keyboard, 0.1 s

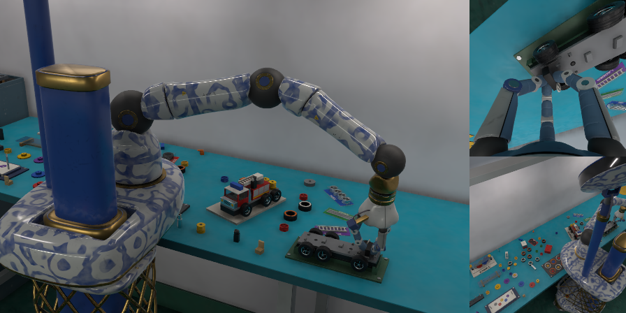R 354 696 1109, 3 99 17, -10 -16 98, 6, tips 0 -9 144, 16 8 147, -6 2 146. Base. Camera 757, 1 39 92, 100 -2 0

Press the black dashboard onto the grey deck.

> f4 thumb 0 5 -4 index -7 -4 -7 middle 7 -4 -6
